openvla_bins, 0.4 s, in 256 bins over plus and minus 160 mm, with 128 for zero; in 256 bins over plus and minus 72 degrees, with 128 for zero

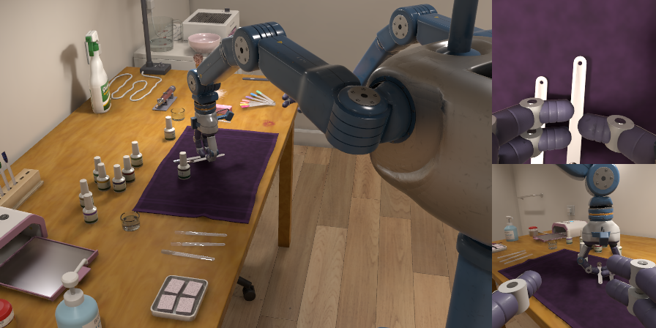R 138 -169 1659, -84 27 -46, -54 -41 74, 55, tips 0 -37 145, 12 36 146, -12 35 146. L -108 -17 1652, 1 87 49, 42 44 -80, 3, tips 0 12 130, 12 -8 132, -12 -9 131. Camera 801, -1 -87 -49

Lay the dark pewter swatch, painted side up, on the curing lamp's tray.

128 128 128 128 128 128 112 128 128 128 128 128 128 128 128 128 128 118 122 128 128 128 0 128 128 128 128 128 128 128 128 128
